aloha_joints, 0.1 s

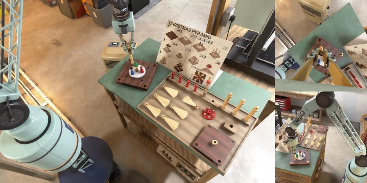R joints 2 34 111 0 35 -48, 738 -28 166, 0 0 -100, 71 -70 0, 19. Torso joints 173. Base. Camera 194 -720 903, 36 47 -81, 66 -74 -13
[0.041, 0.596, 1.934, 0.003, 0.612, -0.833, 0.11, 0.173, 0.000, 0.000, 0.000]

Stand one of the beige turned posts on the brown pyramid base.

[0.042, 0.603, 1.936, 0.003, 0.603, -0.834, 0.05, 0.173, 0.000, 0.000, 0.000]
